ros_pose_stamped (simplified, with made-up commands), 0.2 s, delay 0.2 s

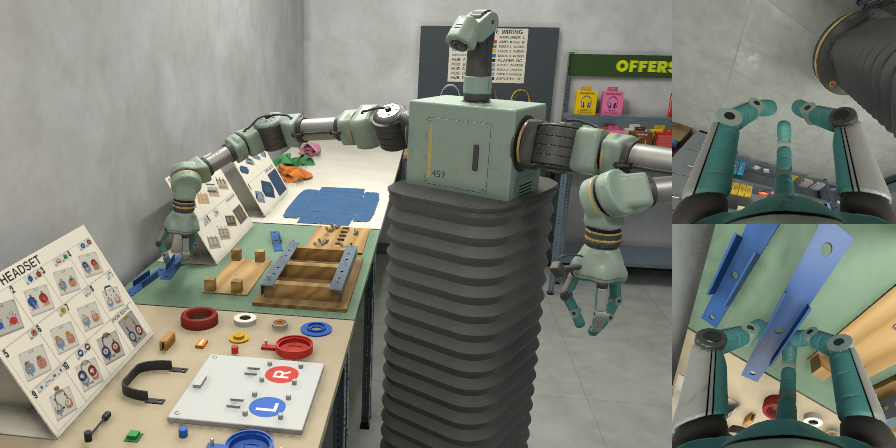R 377 -695 60, 7 -12 -99, -59 80 -14, 21, tips 0 -30 146, 9 10 142, -4 10 143. L 315 409 188, 0 0 -100, 0 -100 0, 21, tips 0 19 146, 16 -9 147, -16 -9 147. Base. Camera 1463 742 702, -75 -60 -29, -63 78 1
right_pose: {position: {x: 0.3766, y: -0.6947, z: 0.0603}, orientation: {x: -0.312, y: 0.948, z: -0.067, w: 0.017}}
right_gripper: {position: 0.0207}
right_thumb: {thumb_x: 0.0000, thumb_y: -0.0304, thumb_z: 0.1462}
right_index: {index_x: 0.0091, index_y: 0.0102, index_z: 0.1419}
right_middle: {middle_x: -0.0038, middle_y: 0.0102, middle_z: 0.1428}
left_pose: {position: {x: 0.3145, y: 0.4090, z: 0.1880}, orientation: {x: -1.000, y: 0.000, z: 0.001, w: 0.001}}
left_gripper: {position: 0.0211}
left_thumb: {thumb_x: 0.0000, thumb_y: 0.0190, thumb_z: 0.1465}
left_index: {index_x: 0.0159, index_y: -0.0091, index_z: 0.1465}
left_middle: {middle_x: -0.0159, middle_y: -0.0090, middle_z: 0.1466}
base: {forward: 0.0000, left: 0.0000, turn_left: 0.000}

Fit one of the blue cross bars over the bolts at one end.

right_pose: {position: {x: 0.2943, y: -0.6434, z: 0.0798}, orientation: {x: -0.465, y: 0.884, z: -0.050, w: 0.020}}
right_gripper: {position: 0.0058}
right_thumb: {thumb_x: 0.0000, thumb_y: -0.0099, thumb_z: 0.1385}
right_index: {index_x: 0.0008, index_y: 0.0002, index_z: 0.1354}
right_middle: {middle_x: 0.0065, middle_y: -0.0040, middle_z: 0.1328}
left_pose: {position: {x: 0.3146, y: 0.4091, z: 0.1879}, orientation: {x: -1.000, y: 0.000, z: 0.001, w: 0.000}}
left_gripper: {position: 0.0212}
left_thumb: {thumb_x: 0.0000, thumb_y: 0.0194, thumb_z: 0.1472}
left_index: {index_x: 0.0163, index_y: -0.0092, index_z: 0.1467}
left_middle: {middle_x: -0.0163, middle_y: -0.0091, middle_z: 0.1467}
